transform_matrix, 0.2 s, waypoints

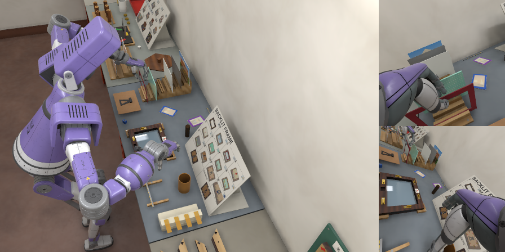R 402 -252 183, 6 6 -100, 71 70 8, 96, tips 15 -12 123, 21 106 124, 4 106 125, -13 107 122. L 437 364 138, 16 -26 -95, -99 0 -17, 13, tips 15 -33 124, 21 -60 125, 4 -61 125, -13 -61 121. Base. Camera 150 -1142 1388, 25 63 -73, 95 -32 4
right matrix: -0.704 0.708 0.060 0.402 0.710 0.702 0.059 -0.252 0.000 0.085 -0.996 0.183; gripper: 0.096; thumb: 0.015 -0.012 0.123; index: 0.021 0.106 0.124; middle: 0.004 0.106 0.125; ring: -0.013 0.107 0.122
left matrix: -0.043 -0.986 0.161 0.437 -0.966 0.000 -0.257 0.364 0.253 -0.167 -0.953 0.138; gripper: 0.013; thumb: 0.015 -0.033 0.124; index: 0.021 -0.060 0.125; middle: 0.004 -0.061 0.125; ring: -0.013 -0.061 0.121
base: 0.000 0.000 0.000

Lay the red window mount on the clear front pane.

right matrix: -0.704 0.708 0.060 0.401 0.710 0.702 0.060 -0.253 0.000 0.085 -0.996 0.184
left matrix: -0.043 -0.986 0.162 0.438 -0.967 0.000 -0.256 0.364 0.252 -0.168 -0.953 0.133; gripper: 0.006; thumb: 0.015 -0.035 0.124; index: 0.021 -0.055 0.125; middle: 0.004 -0.056 0.125; ring: -0.013 -0.056 0.122
